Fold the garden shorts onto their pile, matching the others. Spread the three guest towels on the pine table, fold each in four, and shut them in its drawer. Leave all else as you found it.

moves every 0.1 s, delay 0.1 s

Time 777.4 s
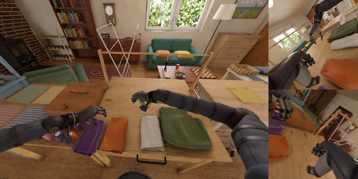C542 R509619347486598516430479569042t515518625i521575625m504575625r488576622l473578609e607580292 L451622322530591527432541439042t515482624i521425626m504425625r487424622l472422609e364562245 E500541

R534498504506513504500 L501497511500487500500
R536497504507514503500 L500496512500486500500
R536498504506514503500 L501496512501486500500
R536498505507515503500 L501497512501486500500
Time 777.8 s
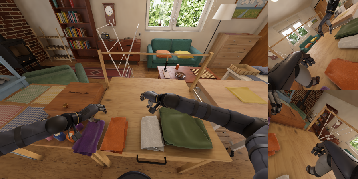C542 R525618349484595528448468579042t515518625i521575625m504575625r488576622l473578609e619582279 L451621328523591533447540426042t515482624i521425626m504424625r487424622l472422609e365569247 E500541

R536498504507515502500 L501498512501486500500
R535499504507515502500 L502498512501486500500
R535499504507515502500 L502498511500486499500
R535499503507514502500e511499480 L502498511500486500500
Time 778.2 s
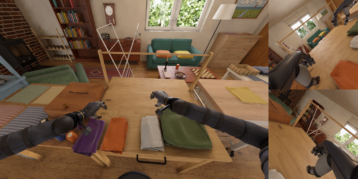C542 R541617352489590541469457585042t515518625i521575625m504575625r488576622l473578609e625585268 L452620333516591538464542417042t515482624i521425626m504425625r487424622l472422609e368578251 E500541

R535499504507514503500 L502498511501486500500e513526512
R535500504507515503500 L502498511501486500500e514527513
R535500503507515502500 L502499511500487500500e516525515
R529500502506512502500 L502499510500489500500
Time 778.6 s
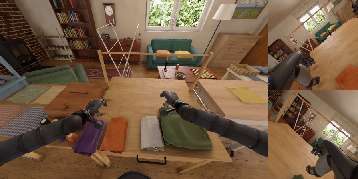C542 R557617354495585552490447584042t515518625i521575625m504575625r488576622l473578609e629584260 L452619338508591542483542411042t515482624i521425626m504425625r487424622l472422609e374589257 E500541

R522500502504509501500 L502500507500491500500
R512501501502506500500 L501500504500495501500
R504500501
R500500500
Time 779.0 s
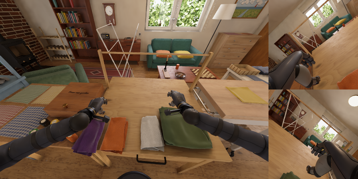C542 R565617354501582557501443582042t515518625i521575625m504575625r488576622l473578609e630584258 L453619341503591542492542410042t515482624i521425626m504425625r487424622l472422609e378593260 E500541

hold
hold
B499500496
L500500500 B496500486
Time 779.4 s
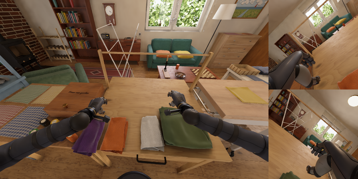C542 R565617354501582557501443582042t515518625i521575625m504575625r488576622l473578609e630584258 L453619341503591542492542410042t515482624i521425626m504425625r487424622l472422609e378593259 E500541

B492500472
R502499498 L501499499 B488500460
L502499499 B485501450
L502499499 B483501442
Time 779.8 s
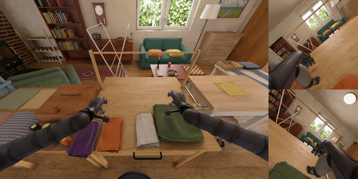C542 R566616354501582557501443582042t515518625i521575625m504575625r488576622l473578609e630584257 L453619341503591542492542410042t515482624i521425626m504425625r487424622l472422609e378593260 E500541

B481501435
R500500500 B480501431
B479501427
R501499499 B479502426
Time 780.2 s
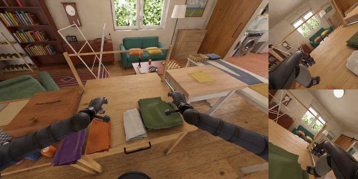C542 R566617354501582557501443582042t515518625i521575625m504575625r488576622l473578609e630584257 L453619341503591542492542410042t515482624i521425626m504425625r487424622l472422609e378593260 E500541

B479502428
L500500500 B480501433
B482501440
B485501447
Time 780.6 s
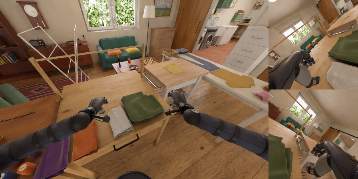C542 R566616354501582557501443582042t515518625i521575625m504575625r488576622l473578609e630584258 L453619341503591542492542410042t515482624i521425626m504425625r487424622l472422609e378593260 E500541

B488501456
R499501501 B491501468
L499500500 B494500480
R498500501 L498500500 B497500492
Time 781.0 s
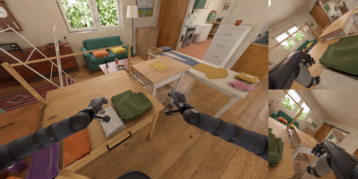C542 R566616354501582557501443582042t515518625i521575625m504575625r488576622l473578609e629584259 L453619341503591542492542410042t515482624i521425626m504425625r487424622l472422609e377593260 E500541

B492500499
B479500500
R500499498 B464500501
B453500502
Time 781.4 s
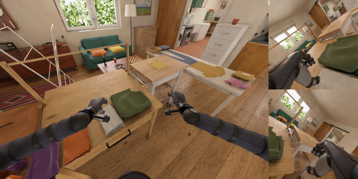C542 R565617353501582557501443582042t515518625i521575625m504575625r488576622l473578609e630584257 L453620340503591541492541409042t515482624i521425626m504424625r487424622l472422609e378593259 E500541

L500497494 B446500502
B442500502
B442500502
B446500501
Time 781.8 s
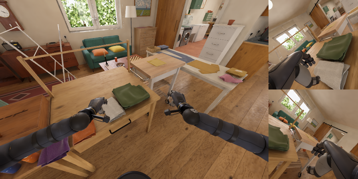C542 R565616354501582557501443582042t515518625i521575625m504575625r488576622l473578609e630584258 L453619341503591542492542410042t515482624i521425626m504425625r487424622l472422609e378593260 E500541

B454500501
B465500501
B478500500
B491500501
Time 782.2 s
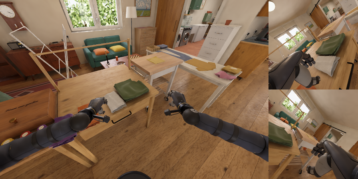C541 R565616355501582558501442582042t515518625i521575625m504575625r488576622l473578609e630585259 L453619341503591542492543410042t515482624i521425626m504425625r487424622l472422609e378593261 E500541

B497500507
B495500519
R499500500 B489500533
R498497497 L498498496501499499500 B484499547
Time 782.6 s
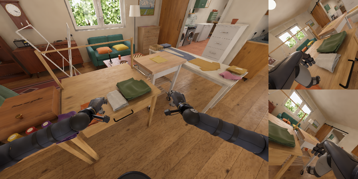C542 R565617354501582557501443582042t515518625i521575625m504575625r488576622l473578609e629584257 L453619340503591542492542409042t515482624i521425626m504424625r487424622l472422609e377593258 E500541

R498497497 B480499558
R498499499 B478499566
B476498571
R500501501 L500500500 B475498575
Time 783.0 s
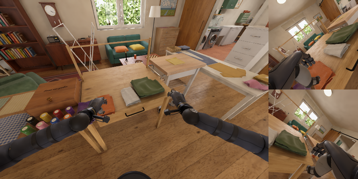C542 R565617354501582557501443582042t515518625i521575625m504575625r488576622l473578609e630585258 L452619340504591542493542410042t515482624i521425626m504424625r487424622l472422609e378593259 E500541

B475498574
B477498571
B479498565
B481499556
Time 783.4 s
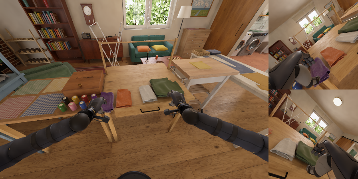C542 R565616355501582557501443582042t515518625i521575625m504575625r488576622l473578609e630585259 L452619341504590542493543410042t515482624i521425626m504425625r487424622l472422609e378593259 E500541

R501500500 B484499545
B489499533
R502500500 L501500501 B494499519
L502501502
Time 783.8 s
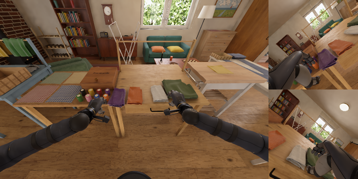C541 R565616355501582557501443582042t515518625i521575625m504575625r488576622l473578609e630585259 L453619341504590543493543410042t515482624i521425626m504425625r487424622l472422609e378593260 E500541

R502502501
hold
hold
hold
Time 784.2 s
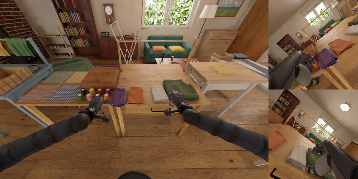C542 R565617354501582557501443582042t515518625i521575625m504575625r488576622l473578609e629585258 L453619341504591542493543410042t515482624i521425626m504425625r487424622l472422609e378593259 E500541

R500499500
hold
hold
hold
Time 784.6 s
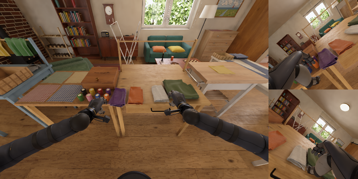C542 R565617354501582557501443582042t515518625i521575625m504575625r488576622l473578609e630584258 L453619341504591542493543410042t515482624i521425626m504425625r487424622l472422609e378593259 E500541

hold
R499508498501500500500 B500500500
R499517497502500500500
R500527496503500500500
R500534496504500500500
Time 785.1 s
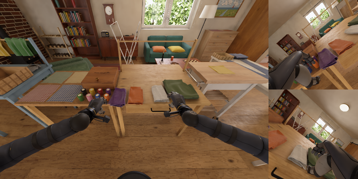C542 R565621354501581559501441581042t515518625i521575625m504575625r488576622l473578609e629588256 L453619341504591542493543410042t515482624i521425626m504425625r487424622l472422609e378593259 E500541

R499537496504500500500
R498537498504500500500
R499537500504500500500e490518496
R499536501504500500500e489517498
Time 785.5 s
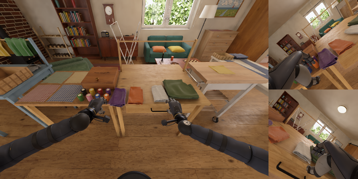C542 R565638353501577564501436577042t515518625i521575625m504575625r488576622l473578609e625597253 L453619341504591542493543410042t515482624i521425626m504425625r487424622l472422609e378593259 E500541

R499536503504500500500e488519498
R499537505503500500500
R500536508503500500500
R500534510504500500500
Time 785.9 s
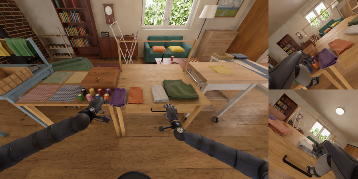C542 R564654355501574568500432574042t515518625i521575625m504575625r488576622l473578609e618606253 L453619341504591542493543410042t515482624i521425626m504425625r487424622l472422609e378593259 E500541

R500527509
R500519507502500500500
R500510504
hold
